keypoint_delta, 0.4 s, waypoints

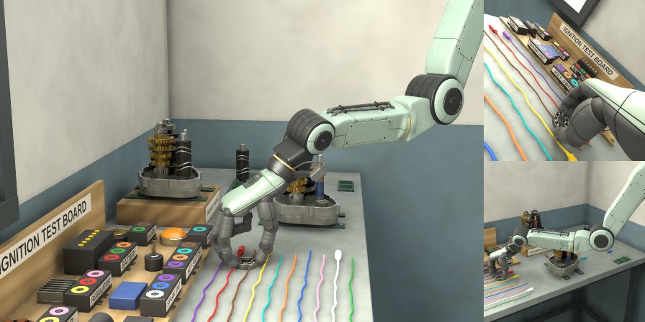R 8 438 1213, -1 100 0, -99 -1 -17, 34, tips 20 30 148, 31 83 150, 8 82 150, -13 49 73. Base. Camera 457, 0 21 98, 100 0 0

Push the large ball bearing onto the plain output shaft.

R501469504486500497515501502t501514497i499492498m500493498r500502496 B500500500
